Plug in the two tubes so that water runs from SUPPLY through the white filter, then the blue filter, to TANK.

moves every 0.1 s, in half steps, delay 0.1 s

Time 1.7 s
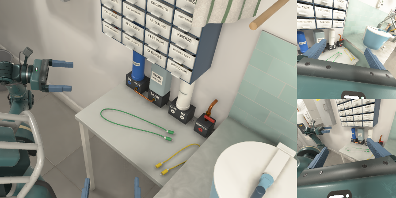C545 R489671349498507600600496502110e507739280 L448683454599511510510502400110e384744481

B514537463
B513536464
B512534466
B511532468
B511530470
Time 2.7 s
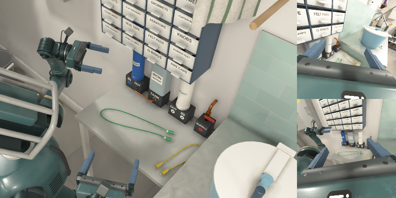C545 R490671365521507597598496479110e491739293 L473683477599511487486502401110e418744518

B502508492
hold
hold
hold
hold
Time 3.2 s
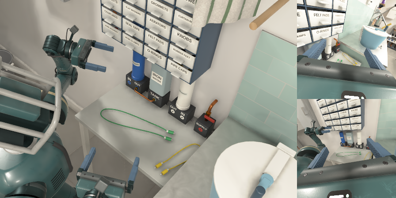C545 R490671367524507597597496476110e489739295 L476683479598511484484502401110e422744521

hold
hold
L502500500
L504500498500502500500
L508500496498504502500
L512500495498504502500e506498500
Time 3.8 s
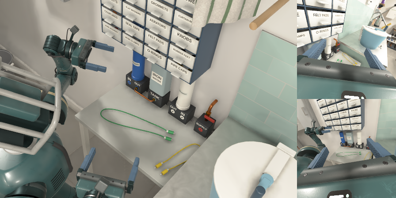C545 R490671367524507597597496476110e489739295 L477683479598511483483501401110e422744521

L516502493498504504500e512496501
L521502489498506504500e512496501
L523502487498508504500e512496501
L527504488498508504500e514498499
L531504486498508506500e514494501
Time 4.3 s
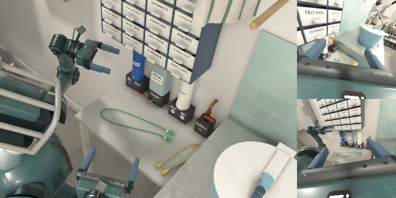C545 R490671367524507597597496476110e489739295 L482683476596514477477499403110e424743521

L535506482498508508500e516494503
L537508480498510508500e518492501
L539510480498510508500e518492499
L543512479498510508500e518492499
L546516475497510510500e520490499
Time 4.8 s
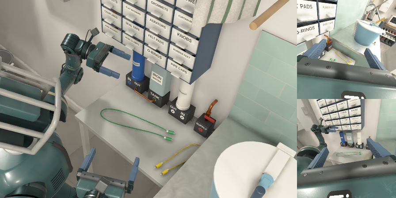C545 R490671367524507597597496476110e489739295 L492685471593520469469495405110e429741522

L548520473497510510500e520490499
L550524473497508512500e520488499
L550528471499508512500e520488499
L552530471499508512500e520486499
L552536471499508512500e520486497
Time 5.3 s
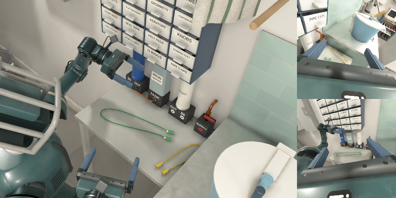C545 R490671367524507597597496476110e489739295 L505691464587529461462489408110e434737521

L552540471501506512500e518486499
L550546473503504512500e516486499
L550550475503504514500e516484499
L548556477503504514500e516482497
L545560479505502514500e514482499
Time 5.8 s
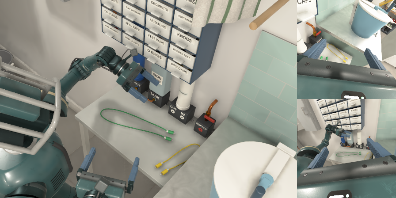C545 R490671367524507597597496476110e489739295 L519703456581540457459486410110e439734521

L543562483505502514500e514484499
L541564486507500514500e512482501
L537568492507500512500e510480499
L532570496507500512500e508482498
L530572500509498513500e506484500
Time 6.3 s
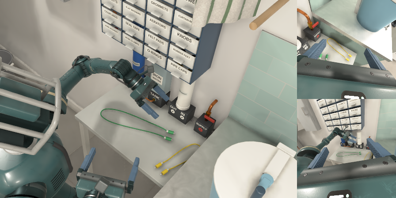C545 R490671367524507597597496476110e490739295 L530721452574553459460486409110e443729521

L528572502509498513500e506482500
L524570507509498511500e504484500
L519568513509496511500e502486502
L515566515509496511500e502486502
L513562517509498509500e502488500
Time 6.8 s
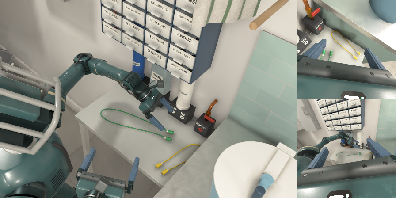C545 R490671367524507597597496476110e489739295 L537739454569564466463490407110e444725521

L509558519509498509500e502486500
L507556520509496509500e500486502
L505552522509496509500e500490502
L505546520508498506500e502490500
L503540520508498504500e500494500
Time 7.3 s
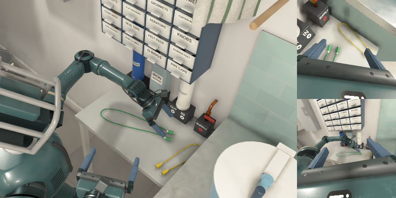C545 R490671367524507597597496476110e489739295 L539754459565571473466496406110e445721521

L501534520508498504500e502490500
L499530518506498504500e500492500
L499522514504498504500e500498500
L499518510e500498500
L500514508502498502500e498496502
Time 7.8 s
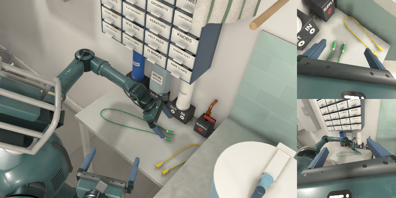C545 R490671367524507597597496476110e489739295 L539762463562575478468499405110e445720521

hold
L500502502502500500500
L500500500
hold
hold
L506506504500500500460
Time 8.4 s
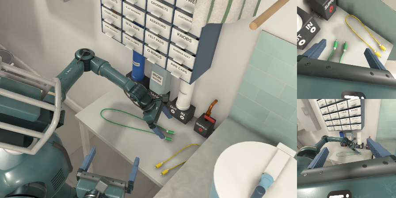C545 R490671367524507597597496476110e489739295 L539764464562576479468500405110e445719521

L511514513500500500460
L519524521500500500460
L522530525500500500460
L523536523500500500460
L521540521500502500460
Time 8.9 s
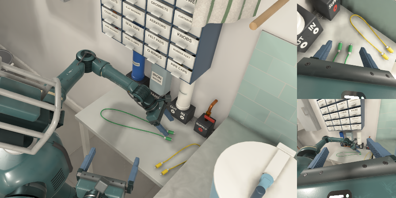C545 R490671367524507597597496476110e489739295 L544769469562576479468500405075e446720520

L515546517500502500464
L509548511
L504542504
L500532502
L500520502
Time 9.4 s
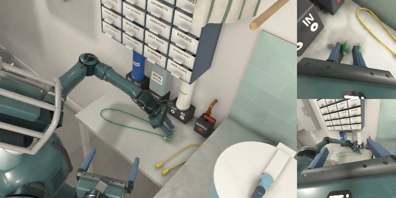C545 R490671367524507597597496476110e489739295 L547781472562576479467500405034e448724519

L500514500
hold
hold
L500506500500500502466
hold
hold
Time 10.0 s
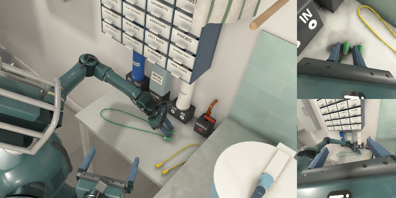C545 R490671367524507597597496476110e489739295 L547782472562575478467500405034e448725519

hold
hold
L502506504
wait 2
L500496502500500500500
L498484502
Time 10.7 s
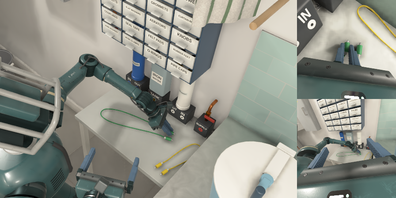C545 R490671367524507597597496476110e489739295 L547782471562575478467499406013e448725519

L487462509500496500500
L473448520500488500500
L454452537500476500500
L441460550500466500500
L430472556502460500500
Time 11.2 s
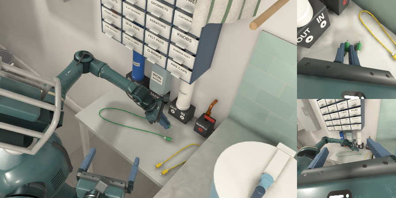C545 R490671367524507597597496476110e489739295 L541773476564575484476499403013e441722522

L428482558502460500500
L428488560500460500500
L428492562500460502500
L428494560500460502500
L428496560500460500500
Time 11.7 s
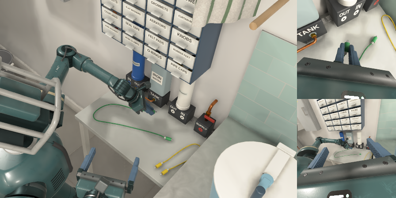C545 R490671367524507597597496476110e489739295 L522768492565576508513500401013e422719526

L428500560500462500500
L426502562500462500500
L426506562500460502500e440494494
L428508562500460502500e444496493
L430510562500460500500e449498489
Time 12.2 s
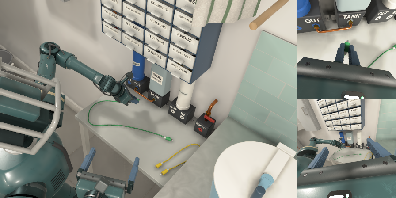C545 R490671367524507597597496476110e489739295 L503768508558576531547500412013e404716525

L432514564502460500500
L435522572500464500500
L443526579500470500500
L468522572500482502500
L494516558
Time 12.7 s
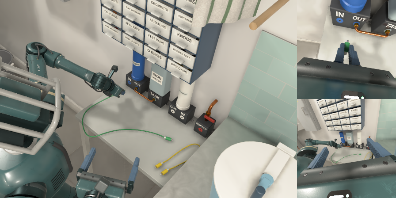C545 R490671367524507597597496476110e489739295 L486773527544576548574499432013e391715522

L510508537
L509504519
L506500506
hold
hold
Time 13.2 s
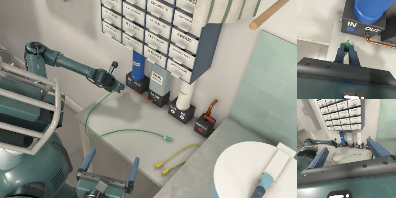C545 R490671367524507597597496476110e489739295 L486775536542576549576500435013e391714522

hold
L507500508
L515500517
L519500521
L519500521
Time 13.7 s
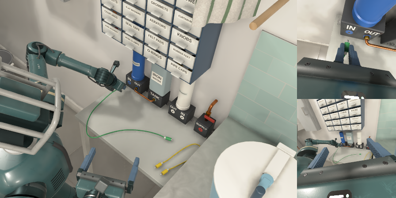C545 R490671367524507597597496476110e489739295 L488775538542576549576500434013e392715522

L515500517
L511500513
L509498511
L507500510500500498500
L509500511502500498500
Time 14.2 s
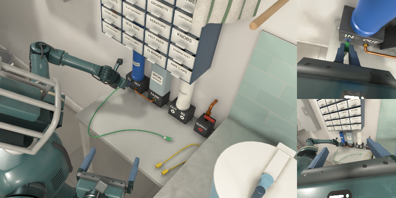C545 R490671367524507597597496476110e489739295 L492775542542576549576500435013e396715523

L511498515
L513498519504498498500
L516496525506498494500
L518494527
L520494529506500492500
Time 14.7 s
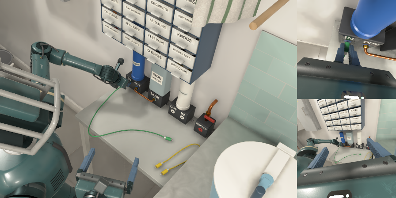C545 R490671366524507597597496476110e489739295 L492775543542576549576500435013e397715524

L520494531509500491500
L522494533511498491500
hold
hold
L513494519506500494500
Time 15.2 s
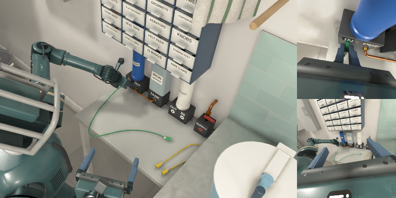C545 R490670366524507597597496476110e489739295 L493775544543576550576500435013e397715524

L507496510502500498500
L502496502
L498498496500500500500
hold
L498498496
